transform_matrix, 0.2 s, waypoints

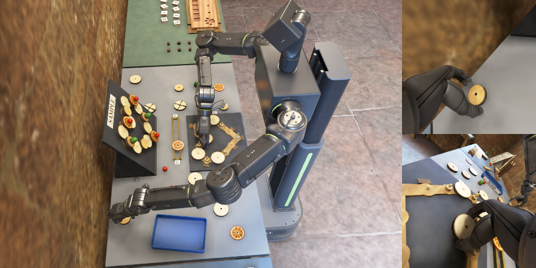R 336 -3 28, 0 0 -100, 17 99 0, 55, tips 13 6 104, 21 73 105, 5 73 105, -8 36 47, -18 35 43. L 682 344 31, 0 0 -100, -99 17 0, 58, tips 13 -4 105, 20 -75 105, 5 -75 105, -8 -34 56, -18 -33 50. Base. Camera 435 893 1259, -5 -60 -80, -100 8 1
right matrix: -0.985 0.171 -0.001 0.336 0.171 0.985 -0.001 -0.003 0.001 -0.001 -1.000 0.028; gripper: 0.055; thumb: 0.013 0.006 0.104; index: 0.021 0.073 0.105; middle: 0.005 0.073 0.105; ring: -0.008 0.036 0.047; little: -0.018 0.035 0.043
left matrix: -0.169 -0.986 0.000 0.682 -0.986 0.169 0.001 0.344 -0.001 0.001 -1.000 0.031; gripper: 0.058; thumb: 0.013 -0.004 0.105; index: 0.020 -0.075 0.105; middle: 0.005 -0.075 0.105; ring: -0.008 -0.034 0.056; little: -0.018 -0.033 0.050
base: 0.000 0.000 0.000

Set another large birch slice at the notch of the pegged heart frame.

right matrix: -0.985 0.172 -0.002 0.337 0.172 0.985 -0.004 -0.003 0.001 -0.004 -1.000 0.028; gripper: 0.041; thumb: 0.013 0.007 0.104; index: 0.021 0.073 0.106; middle: 0.005 0.073 0.106; ring: -0.008 0.035 0.047
left matrix: -0.169 -0.986 -0.001 0.682 -0.986 0.169 0.001 0.344 -0.001 0.001 -1.000 0.017; gripper: 0.049; thumb: 0.013 -0.009 0.105; index: 0.020 -0.070 0.105; middle: 0.005 -0.070 0.105; ring: -0.008 -0.034 0.055; little: -0.017 -0.033 0.050
